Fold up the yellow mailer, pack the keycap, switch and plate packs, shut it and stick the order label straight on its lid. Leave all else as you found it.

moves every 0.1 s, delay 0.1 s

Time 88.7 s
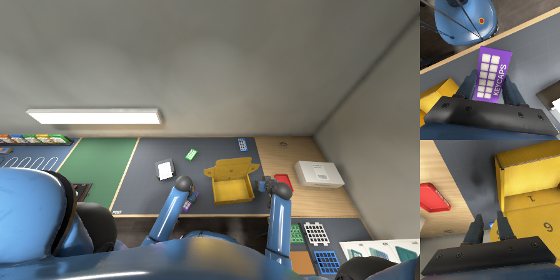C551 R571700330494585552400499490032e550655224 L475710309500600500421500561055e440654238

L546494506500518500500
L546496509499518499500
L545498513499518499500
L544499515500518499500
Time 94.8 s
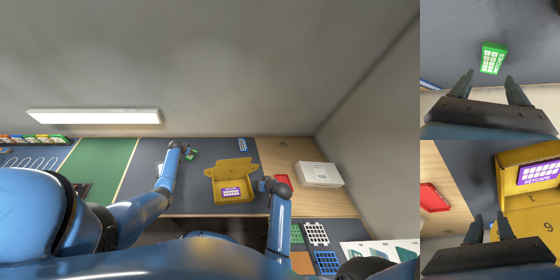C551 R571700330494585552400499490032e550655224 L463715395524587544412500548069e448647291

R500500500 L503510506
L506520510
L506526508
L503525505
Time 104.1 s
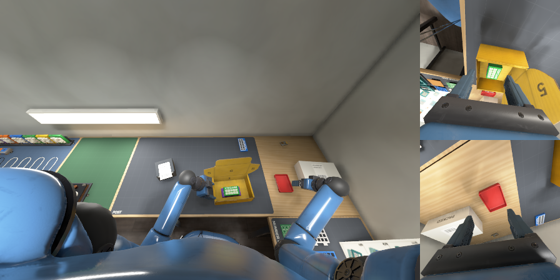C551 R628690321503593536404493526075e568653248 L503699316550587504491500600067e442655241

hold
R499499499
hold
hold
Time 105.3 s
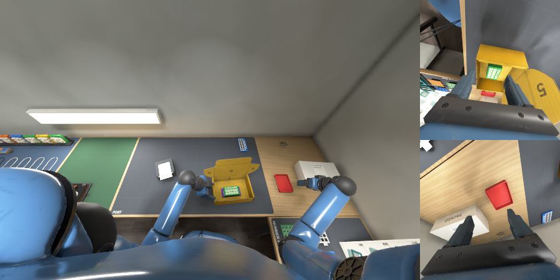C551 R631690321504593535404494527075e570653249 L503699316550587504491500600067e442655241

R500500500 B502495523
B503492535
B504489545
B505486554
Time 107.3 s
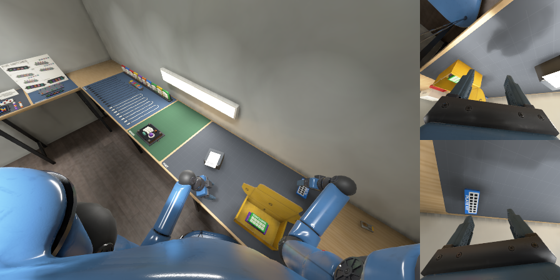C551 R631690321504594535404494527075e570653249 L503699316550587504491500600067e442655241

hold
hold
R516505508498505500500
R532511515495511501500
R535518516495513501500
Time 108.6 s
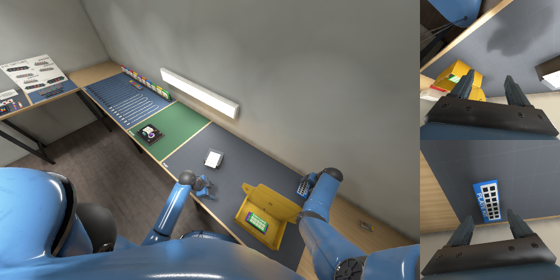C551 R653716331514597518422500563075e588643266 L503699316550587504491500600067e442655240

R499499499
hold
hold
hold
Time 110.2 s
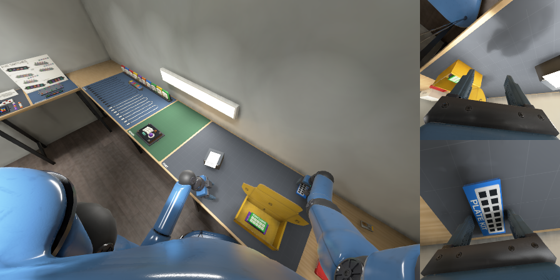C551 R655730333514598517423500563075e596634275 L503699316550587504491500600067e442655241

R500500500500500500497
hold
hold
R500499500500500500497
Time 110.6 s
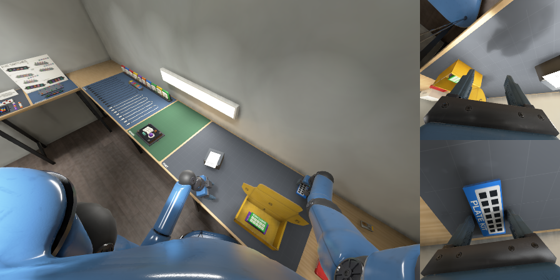C551 R655731333514598517423500563072e596634275 L503699316550587504491500600067e442655240

hold
R499499500500500500497
hold
R500500500500500500497
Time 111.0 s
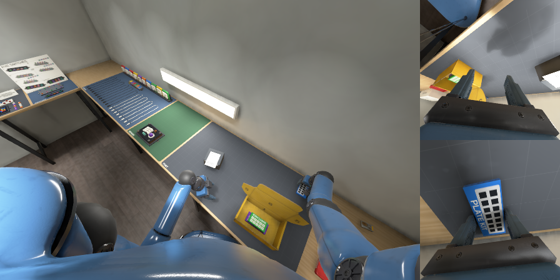C551 R655730333514598517423500563066e596634275 L503699316550587504491500600067e442655241

hold
R500500500500500500497
hold
R500499500500500500497
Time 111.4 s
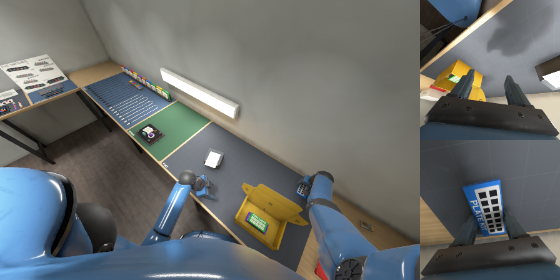C551 R655730333514598517423500563060e596634275 L503699316550587504491500600067e442655240

hold
R500500500500500500497
hold
hold
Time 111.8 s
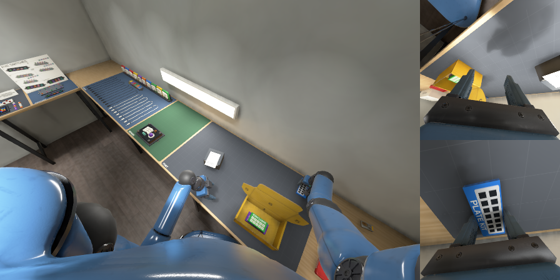C551 R655730333514598517423500563057e596633276 L503699316550587504491500600067e442655241

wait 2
R497485501 L489497509500500499500
R494470502 L478494518500500498500
R489464503 L472493521500501497500
R482461506 L468492524500501497500
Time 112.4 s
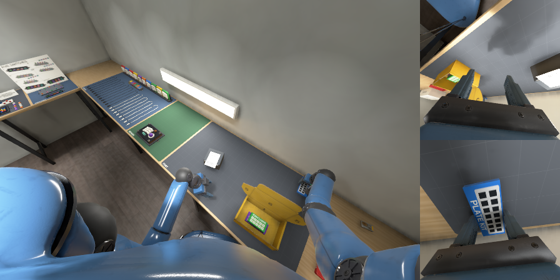C551 R653722334514598517423500563057e589640270 L496698322552586504491500600067e445655243

R476460509 L465492528500500497497
R472461511 L464491529500501497500
R470463512500500500500 L464491529500501497500
R469463512 L464491529500500497500
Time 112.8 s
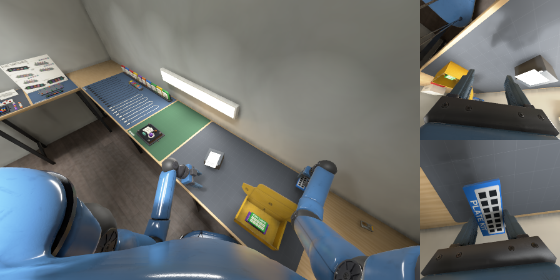C551 R642704338514597517423500563057e581645268 L481694334556583503493501600065e447656254

R469462512 L465491528500500497497
R469462512 L465491528500501497500
R469462511 L469492525500501498497
R469462511 L482496514
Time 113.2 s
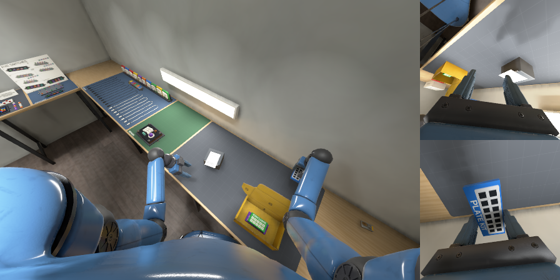C551 R629688344515597517423501563057e576646269 L465690347561579503494501600058e444654269

R473467510 L495499503500500500497
R485482506
R497495501 L501499499500500501497
hold
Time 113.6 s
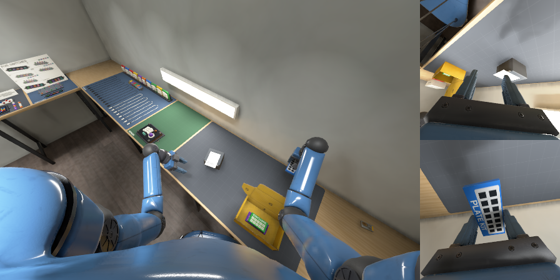C551 R620677347515597517423501563057e574645271 L463689349561579503494501600052e444654270

L501500500500500500497
hold
L500500500500500500497
R499499500 L499500500
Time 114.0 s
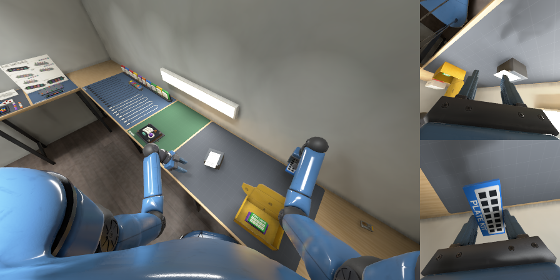C551 R620677347514598517423500563057e574645271 L463689349561579502494501600046e443654270

L499501499500500500497
L500500499
L501500500500500500497
hold
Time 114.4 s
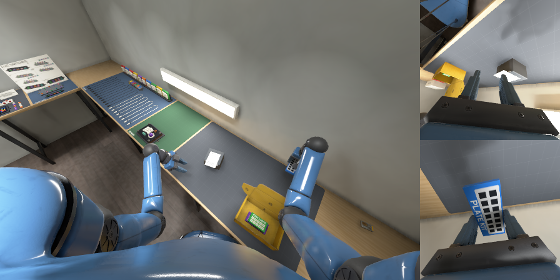C551 R620677347514598517423500563057e574645271 L463689349561579502494501600040e444654270

L500500500500500500497
hold
B498501498
B497502496
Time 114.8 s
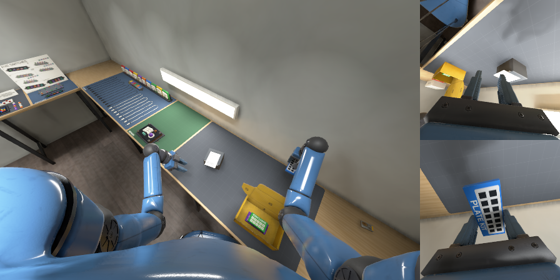C551 R620677347514598517423500563057e574645271 L463690349561579502494502600037e443654270

B496503494
L499499499 B495504493
L499499499500500500497 B493504491
B492504490
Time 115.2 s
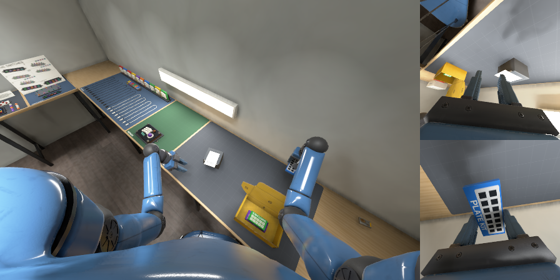C551 R620677347514598517423500563057e574645270 L463690349561579502494502600037e443654270

B492505489
B492506489
L500500500 B492505489
B492505489
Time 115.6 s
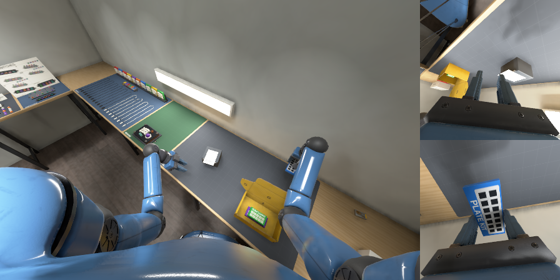C551 R620677347514598517423500563057e574645271 L463689349561579502494502600034e443654270

B492505489
B492505490
B493504491
B494503492
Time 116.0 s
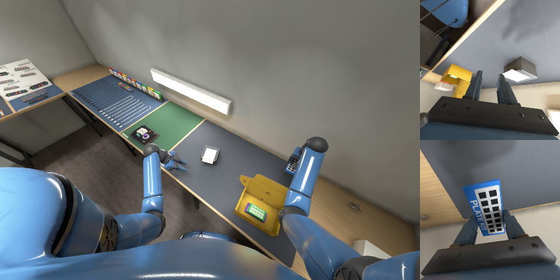C551 R620677347514598517423500563057e574645271 L463690349561579502494502600034e443654270

B496503494
B497502496
B498501497
hold
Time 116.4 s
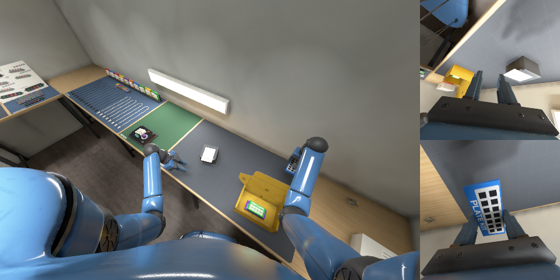C551 R620677347514598517423500563057e574645271 L463689349561579502494502600034e444654270

B499501498
B497502496
B494504493
B493505491
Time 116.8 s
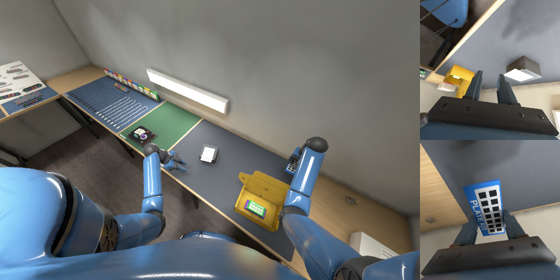C551 R619677347514598517423500563057e574645270 L462690348561579502494502600034e443654269

B492505490
B493504490
B493504491
B495503493
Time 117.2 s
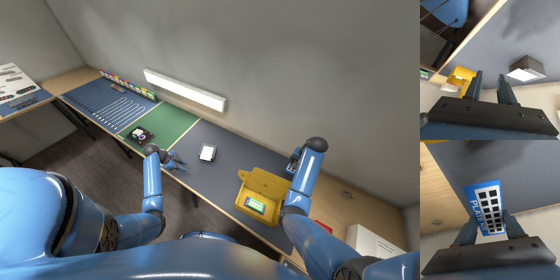C551 R620677347514597517423500563057e575645271 L463689349561579502494501600034e444654270

B497502496
B499501498
B500500498
B499499496
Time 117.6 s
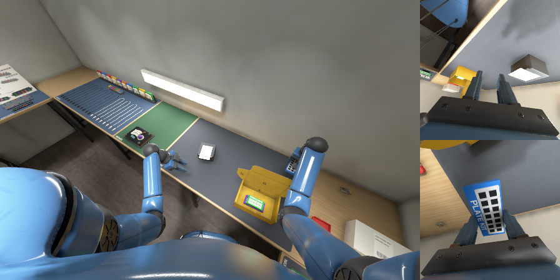C551 R620677347514598517423500563057e574645271 L463690349561579502494502600034e444654270

B498499493
B497499491
B497499489
B496498487
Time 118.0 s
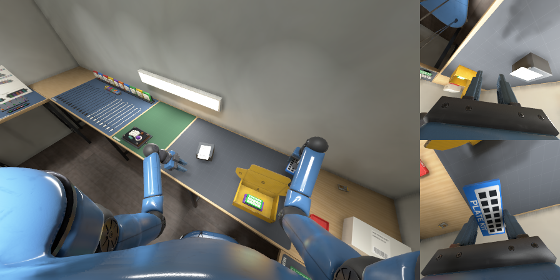C551 R620677347514598517423500563057e574645270 L463690349561579502494502600034e444654270

B495498485
B495498484
B496498484
B496498484
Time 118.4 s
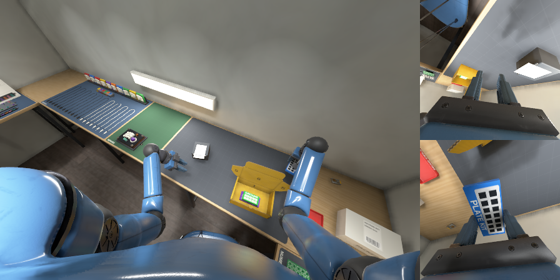C551 R620677347514598517423500563057e575645271 L463690349561579502494502600034e444654270

B495498484
B495498485
B496499487
B497499489
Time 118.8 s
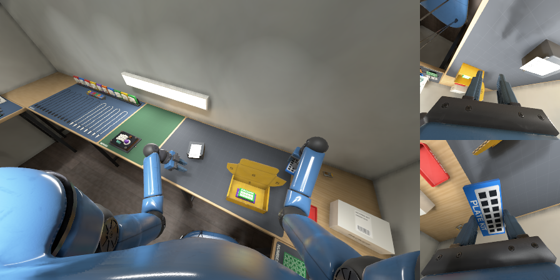C551 R620677347514598517423500563057e574645271 L463690349561579502494502600034e444654270

B497499490
B498499492
B499499495
hold
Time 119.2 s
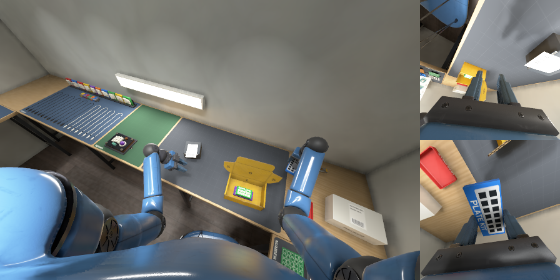C551 R620677347514598517423500563057e574645271 L463689349561579502494502600034e444654270

B499500499
B499500497
B498499494
B498499491
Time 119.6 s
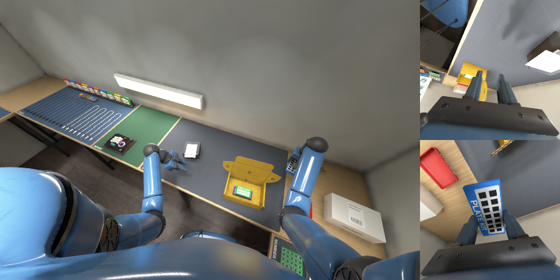C551 R620677347514598517423500563057e575645271 L463690349561579502494502600034e444654270

B497499489
B496498487
B495498486
B495498485
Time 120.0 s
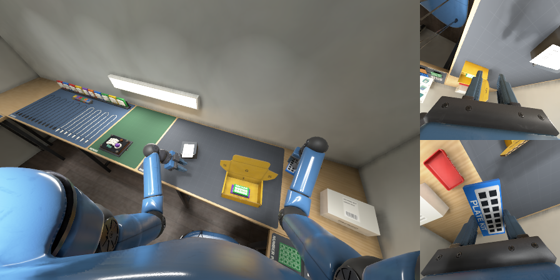C551 R620677347514598517423500563057e575645270 L463690349561579502494502600034e444654270

B496498484
B496498484
B495498484
B495498485
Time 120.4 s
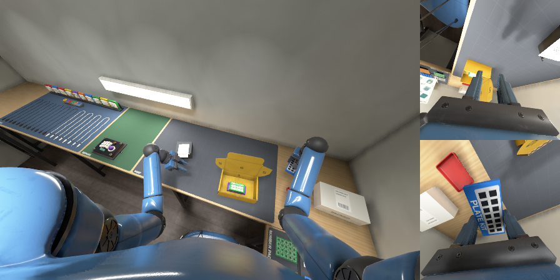C551 R620677347514598517423500563057e575645270 L463690349561579502494502600034e444654270

B496499486
B497499488
B497499490
B498499492
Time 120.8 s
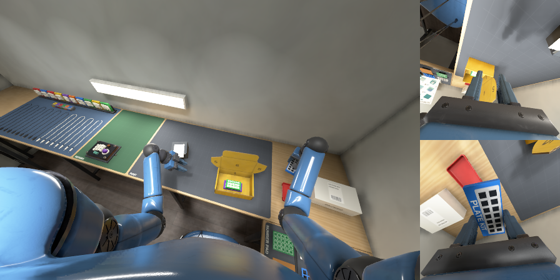C551 R620677347514598517423500563057e574645271 L463689349561579502494501600034e444654270

B498499494
hold
B500500499
B500500497
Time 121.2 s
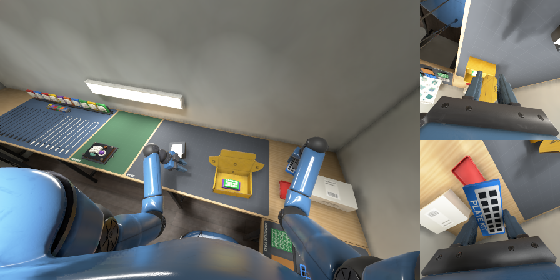C551 R620677347514598517423500563057e574645271 L463689349561579502494502600034e443654270

B498499495
B497499492
B497499490
B497498488
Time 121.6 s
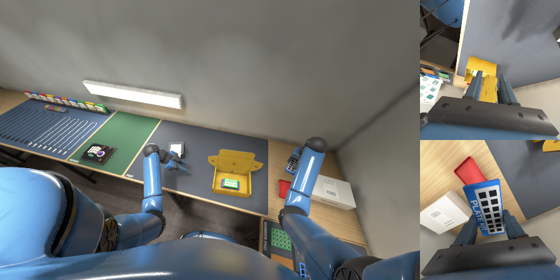C551 R620677347514598517423501563057e575645270 L463690349561579502494502600034e444654270

B496498487
B495498485
B495498484
B496498484
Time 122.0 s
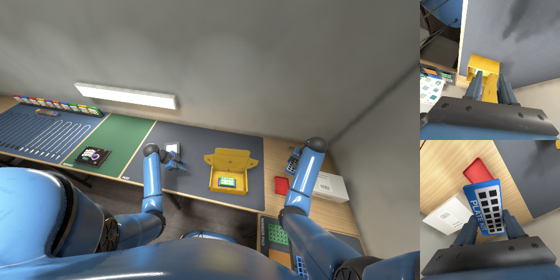C551 R620677347514598517423500563057e575645270 L463690349561579502494502600034e444654270

B496498484
B495498484
B495499486
B496499488
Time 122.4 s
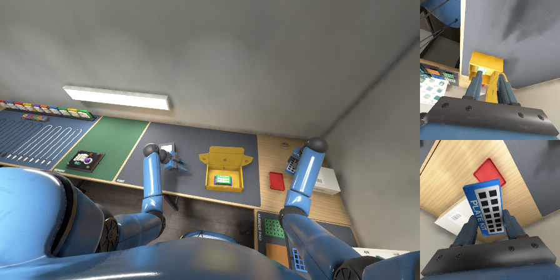C551 R620677347514598517423500563057e574645270 L463690349561579502494502600034e444654270

B497499489
B498499491
B498499493
hold
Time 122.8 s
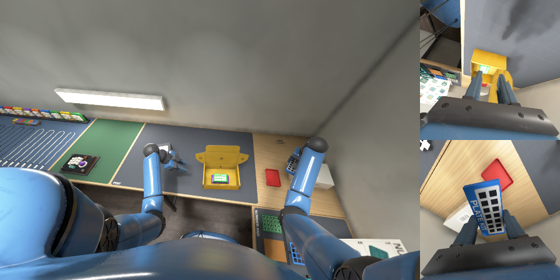C551 R620677347514598517423500563057e574645271 L463689349561579502494501600034e444654270

B500500498
B499500496
B498499492
B497498489
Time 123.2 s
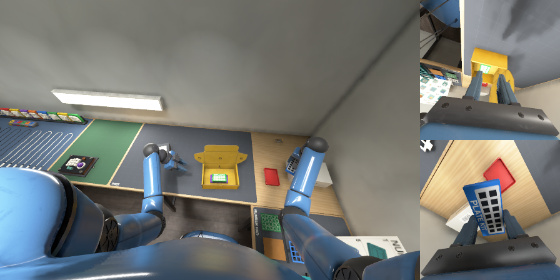C551 R620677347514598517423500563057e575645270 L463690349561579502494502600034e444654270

B496498487
B496498488
B497499490
hold
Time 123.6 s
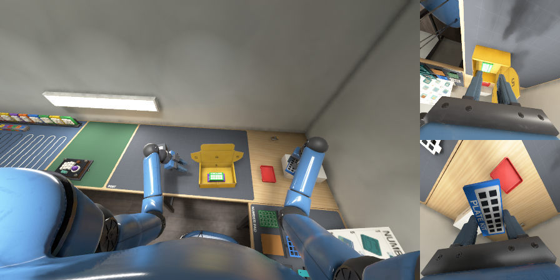C551 R620677347514598517423500563057e574645271 L462689349561579502494501600034e443654270

hold
hold
hold
hold
